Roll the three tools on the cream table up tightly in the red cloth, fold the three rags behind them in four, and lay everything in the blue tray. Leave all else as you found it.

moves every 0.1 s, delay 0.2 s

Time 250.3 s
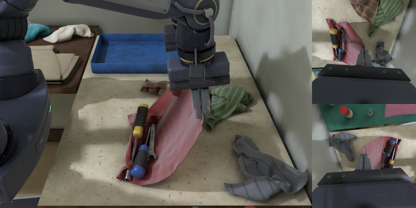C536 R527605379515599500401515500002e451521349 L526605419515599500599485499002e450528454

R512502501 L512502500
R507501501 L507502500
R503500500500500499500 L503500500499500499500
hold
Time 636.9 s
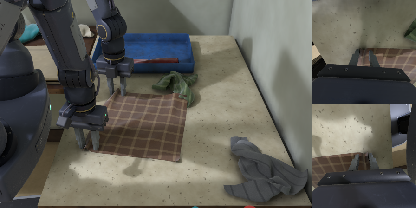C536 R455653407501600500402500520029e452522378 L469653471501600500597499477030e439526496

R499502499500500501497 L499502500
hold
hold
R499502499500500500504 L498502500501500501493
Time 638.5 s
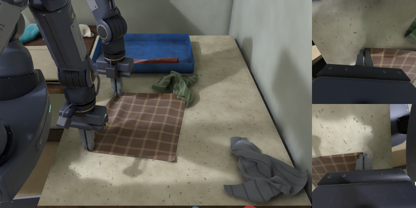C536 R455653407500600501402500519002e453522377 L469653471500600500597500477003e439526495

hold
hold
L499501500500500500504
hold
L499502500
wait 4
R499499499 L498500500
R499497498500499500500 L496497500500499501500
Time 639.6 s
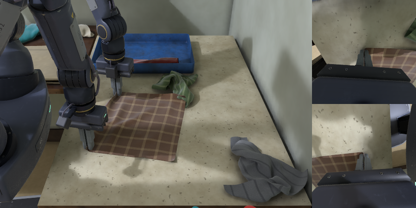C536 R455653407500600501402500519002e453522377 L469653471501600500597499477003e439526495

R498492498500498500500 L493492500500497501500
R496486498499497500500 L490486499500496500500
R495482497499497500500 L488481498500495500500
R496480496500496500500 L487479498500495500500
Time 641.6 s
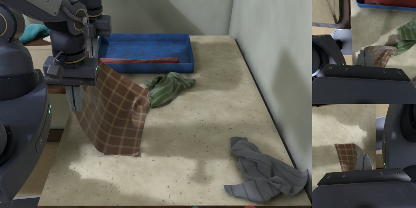C536 R452618404495600500400495501002e430510348 L453618469495600500600505499003e401510495

hold
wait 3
R501501499500500501500 L501500500
R503502499 L504501500501500501500
R507504499500500502500 L509504499501500502500
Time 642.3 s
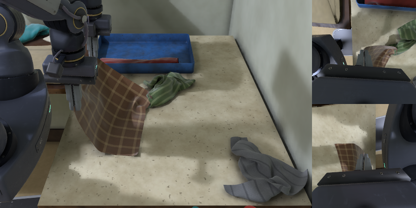C536 R452618404494600500400494501002e430510348 L453618469494600500600506499003e401510495

R510506499500501503500 L514506499500500503500
R513509499500501504500 L518508499500501504500
R514510499501501505500 L520508499500501504500
R515511498501501505500 L519509499500501504500
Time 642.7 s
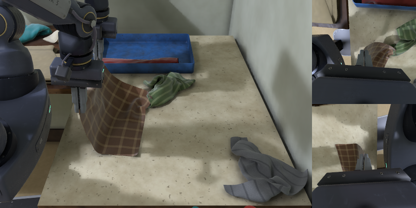C536 R456620403490600500400490502002e435512349 L458620469490600500599510498003e410512495

R515511498500501504500 L518510499500501504500
R514511499500501504500 L517511499501501504500
R514511500500501504500 L517511499501501505500
R514511499500501504500 L516511499500501504500
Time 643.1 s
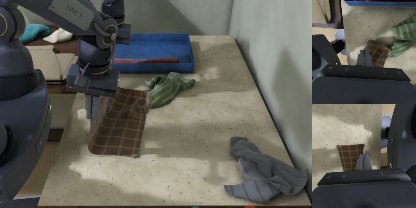C536 R463625403484599501401484503002e443516351 L466624468484599501599516497003e422516495

R515512499500501504500 L516512500500501504500
R515514499500501504500 L516513500500501504500
R515515499500501504500 L516513499500501504500
R515516499500501504500 L517514499500501504500
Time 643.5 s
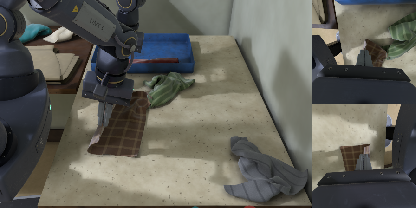C536 R470631403477597501403477505002e451521353 L474630468477597502597523495003e433522495

R515516499501501503500 L517515499501501503500
R514517499501501503500 L515516499501500503500
R514517499500501503500 L514516499500500503500
R512517499500501503500 L513515499500501503500
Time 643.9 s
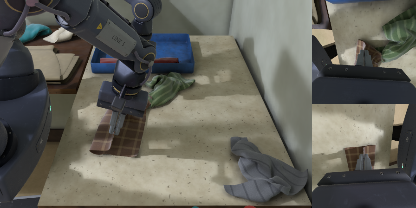C536 R476637402472596502404472506002e459527354 L480636468472596502596528495003e443529493

R511517499500501502500 L511515500500501502500
R509517499500500502500 L510515499500501502500
R508516500500500502500 L509514499500500502500
R508515500500501502500 L508513500500500502500
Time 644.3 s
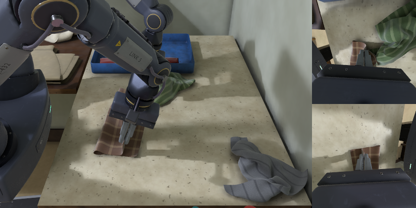C536 R480645402468595502405468507002e466534356 L486643468469595503595531494003e451535492

R506513499 L506511500500500502500
R504509499501500501500 L504508500
R502506500 L502505499
R500504500
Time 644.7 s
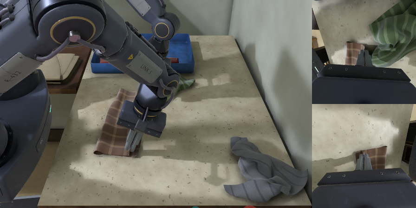C536 R484650402466594503406466507002e470539357 L489647467466594503594534493003e455540491

hold
L499499500
hold
hold
L499499500500501500500
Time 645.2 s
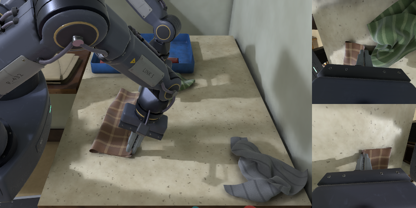C536 R484651402466594503406466507002e470540357 L489648467466594503594534494003e455541491

R497499500500501501500
R495499500500502501500 L499500499500501501500
R493499499500502500500 L499500499500502501500
R492499499500503500500 L498500499
R492499499 L498500499500502500500
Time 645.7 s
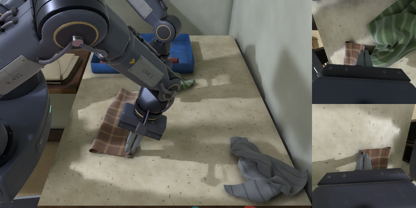C536 R482651402465594504407465509002e470539356 L489648467465594503593535492003e456541491

R493499500499502500500
R496499500 L499500500500501500500
hold
hold
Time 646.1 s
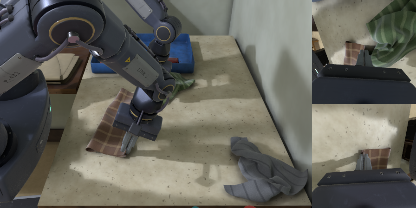C536 R480651402466594504407466512002e469538356 L489648467465594504593535490003e456541491

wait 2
R499499500500500500523 L499498499500500500523
R500498500 L499497499
R501495499 L500495499
R502493499 L501493500
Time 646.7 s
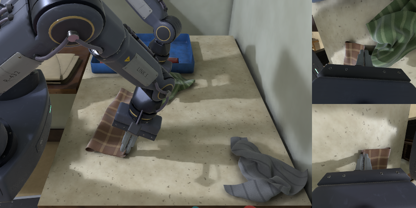C536 R480651402466594504407465512002e469538356 L489648467465594504593535490003e456541491

R502490499 L503490500
R503488500 L504487499
R504486500 L505485499
R504487500 L505485499
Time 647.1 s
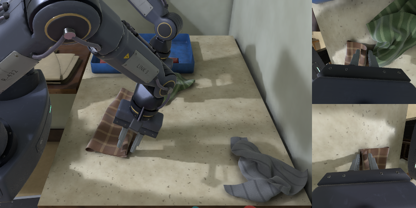C536 R481647401466594504407465512025e468536355 L490644467465594504593535490026e455540490

R504487499 L504486499
R503487499 L503487499
R502491499 L502491500
hold
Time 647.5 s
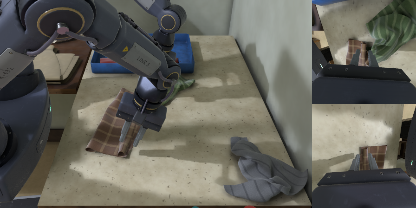C536 R483642401466594504407465512025e466534354 L492639467465594504593535490026e454538490

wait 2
L499499500
R499499500500501500524 L499499500500500500520
R499499500500502499500 L500498500500500499500
R498499500499504499500 L502497501
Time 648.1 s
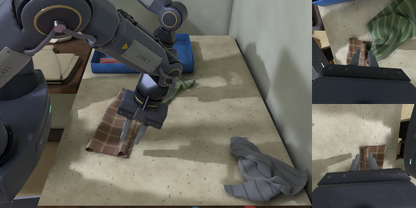C536 R483641401466594504407465512025e465534354 L492638467465594504593535490026e453538490

R497498501498507498500 L504494502500499498500
R496497501497511497500 L506492503500498497500
R495496501496514496500 L508489503500498495500
R495495501495516495500 L510489504500498495500
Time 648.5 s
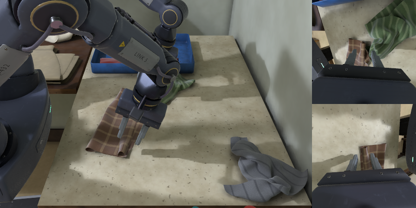C536 R483640402469595505408468522049e464531355 L494636468468595503594532491046e452537490

R495495501495517495500 L510488504500498495500
R495495501495517495500 L510488504500497495500
R495496500496517495500 L510488504500498495500
R495496500495517495500 L511487504500498495500
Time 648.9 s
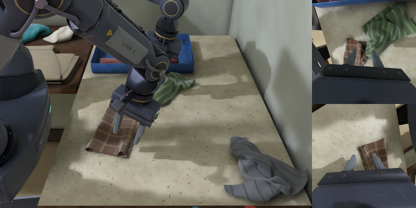C536 R481639402476597505414477545049e459526357 L499631469474597502596526494046e450534491

R495495500495517495500 L510487504500498495500
R495495501495517495500 L510488504499497495500
R494496500496517496500 L510489504499498496500
R494497500496517496500 L511489505500498496500
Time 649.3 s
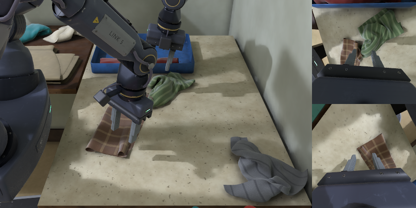C536 R479637402484599503427486567049e453522360 L503626471481598501598519497046e448532492

R494499501497517496500 L511490504500499496500
R492501501497518497500 L512491505500499496500
R492503501498518498500 L512493505500500496500
R492503501499518498500 L513494505500500497500
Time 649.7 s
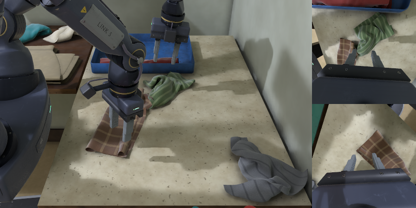C536 R477637403490599501445493583049e449519364 L508622473486599500599514499046e447532492

R492503501499518498500 L512495504500500497500
R492504501499519498500 L513494504500500497500
R492504502499519498500 L513494505500500496500
R492504501499518498500 L513494505500500497500
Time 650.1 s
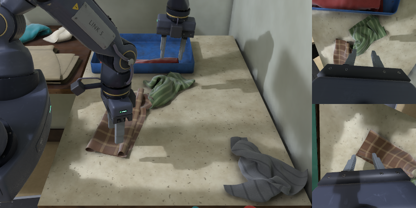C536 R474638403493600502469496595049e447517367 L514620475491600500600509499046e448533492

R492503501499518497500 L513494505501500497500
R492504501499518497500 L513495504501500497500
R492504501499519498500 L512494504500500496500
R492504501499519498500 L513494505
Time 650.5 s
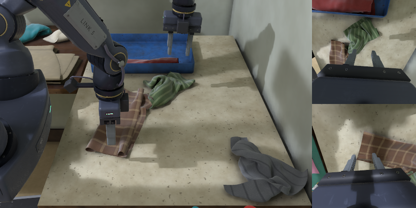C536 R471640404497600502495498600049e444515372 L520618477495600501600505499046e450534492

R492503501499517498500 L512494505500500497500
R493502501499514498500 L510495503500500497500
R495502500499510499500 L507496502
R497501500500506499500 L504498501
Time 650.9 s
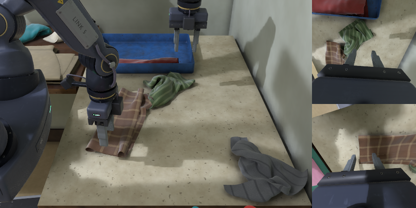C536 R468642404500600500521500598049e441515377 L525616479500600500600500499046e451536492

R498500499500503500500
hold
hold
hold
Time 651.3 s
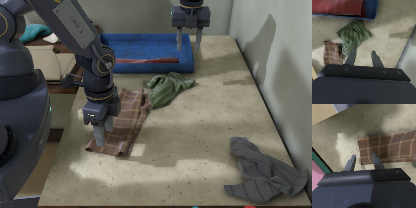C536 R468642404500600500525500597049e440514379 L526616479500600500600500499046e452536492

R500501500
R500504500
R500507500
R501510500
R502513500
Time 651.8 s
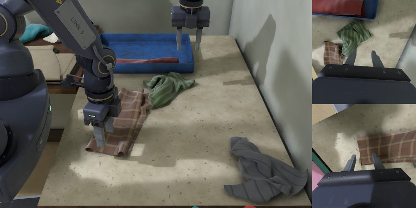C536 R468644405500600500525500597049e442515380 L526616479500600500600500499046e451536492

R502515500
R501514501
R501512500
R501508500500500499500
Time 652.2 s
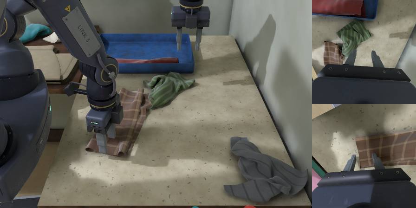C536 R469650405500600500525500597049e446519383 L526616479500600500600500499046e451536492

R501505500
hold
hold
hold
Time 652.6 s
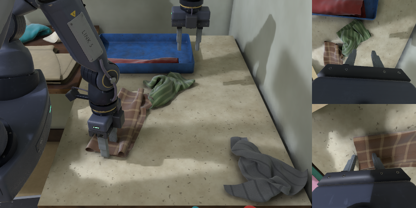C536 R469652405501600500525500597049e448521386 L526616479500600500600500499046e451536492

R499500499
R499502499
R499503499
R499503500
R499503500
R499504499
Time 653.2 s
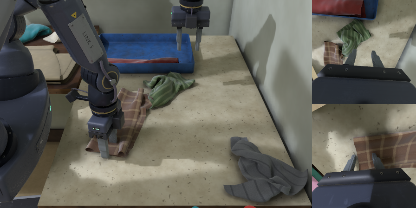C536 R469653405501600500525500597049e448521386 L526616479500600500600500499046e451536492

hold
R499503499
hold
hold
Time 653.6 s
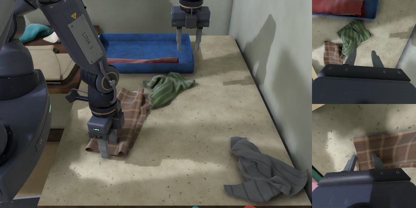C536 R469653405501600501525499597049e449521385 L526616479500600500600500499046e452536492

R499502499499500500493
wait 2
R499502499499500500504
R499502499499500501493
hold
R499503499
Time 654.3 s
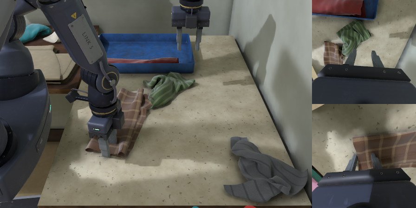C536 R469653405501600501524499597042e449521385 L526616479500600500600500499046e452536492

R499503499499500500504
R498503498499500500494
hold
R498502498
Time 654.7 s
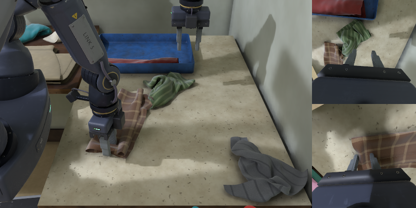C536 R470653405501600501524499597035e449521385 L526616479500600500600500499046e452536492

hold
R498503498
hold
hold
hold
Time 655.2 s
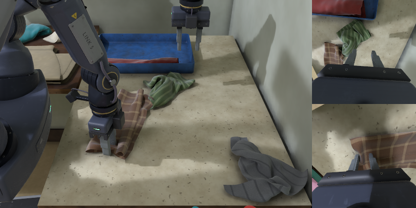C536 R469653405501600501524499597030e449521385 L526616479500600500600500499046e452536492

hold
hold
R498503498499500500493
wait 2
R498503498499500501493
hold
R499502498499500501493
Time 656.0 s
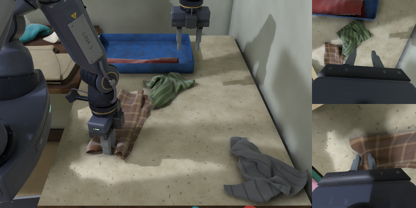C536 R469653405501600501524499597017e449521385 L526616479500600500600500499046e452536492

hold
R499503499499500500496
hold
R499503499500500500497
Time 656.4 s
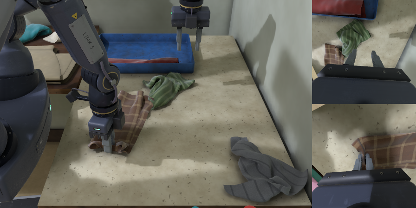C536 R469653405500600501524499597006e449521385 L526616479500600500600500499046e452536492

R499503499500500500500
hold
hold
hold
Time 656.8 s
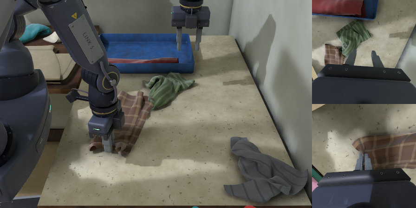C536 R469653405500600501524499597004e449521386 L526616479500600500600500499046e452536492

R499502500500500500504
hold
hold
R499503499
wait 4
R499500500
R499496502501500500500
R499490504503499500500
R499483506504499499500
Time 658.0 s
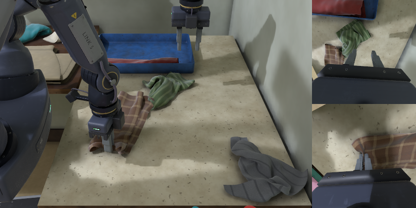C536 R469652405500600501524499597004e448521385 L526616479500600500600500499046e452536492

R500479508504499499500
R500477511504499499500
R501477513503499500500
R501480513501499500500
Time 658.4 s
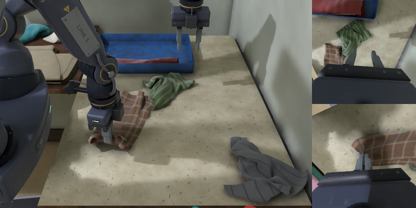C536 R470645409502600507523493597004e444516379 L526616479500600500600500499046e451536492

R502482514
R502483514499499500500
R502483515498499500500
R502483515498499500500
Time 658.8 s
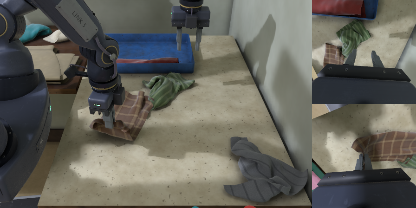C536 R471637415501600507521493597004e440514377 L526616479500600500600500499046e451536492

R502484515498499501500
R502486515498499501500
R502488517497499501500
R502490518496500500500
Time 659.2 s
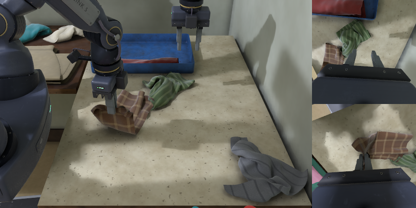C536 R472631421500600504520496598004e437513379 L526616479500600500600500499046e451536492

R502491518495500500500
R502493518495500501500
R503493519495500501500
R503494519495500501500
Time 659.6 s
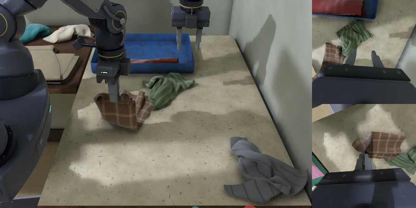C536 R473627428499600497520503598004e437514386 L526616479500600500600500499046e451536492

R503495519495500501500
R503496519495500501500
R503499520495500500500
R503503521495499500500
